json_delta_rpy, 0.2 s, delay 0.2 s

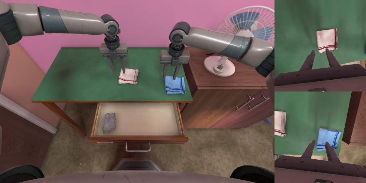R 608 -183 180, -1 -4 -100, -7 -100 4, 46. L 649 108 189, -2 -4 -100, -6 -100 4, 48. Base. Head 0 54. Camera 130 0 710, 58 0 -82, 0 -100 0

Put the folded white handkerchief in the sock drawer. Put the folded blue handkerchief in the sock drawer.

{"left": {"position": {"x": 2.2, "y": -0.9, "z": -2.3}, "grip": 0.37}}
